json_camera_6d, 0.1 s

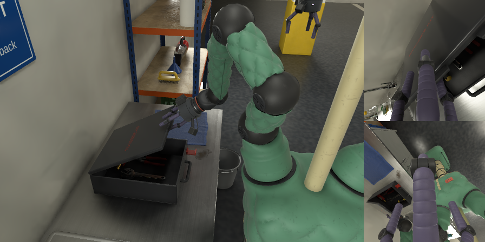R 475 -343 1090, 0 83 56, 99 9 -13, 102. L -63 8 1099, -78 43 45, 44 -13 89, 45. Camera 927, 0 -83 -56
{"right": {"position": [0.475, -0.343, 1.090], "rotation": [0.159, -0.554, 0.817, 0.987, 0.090, -0.130], "gripper": 0.102}, "left": {"position": [-0.063, 0.008, 1.099], "rotation": [-0.441, -0.893, 0.092, 0.440, -0.126, 0.889], "gripper": 0.045}}

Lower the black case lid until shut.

{"right": {"position": [0.475, -0.343, 1.090], "rotation": [0.159, -0.555, 0.816, 0.987, 0.092, -0.130], "gripper": 0.102}, "left": {"position": [-0.029, 0.054, 1.124], "rotation": [-0.412, -0.908, 0.075, 0.422, -0.117, 0.899], "gripper": 0.045}}
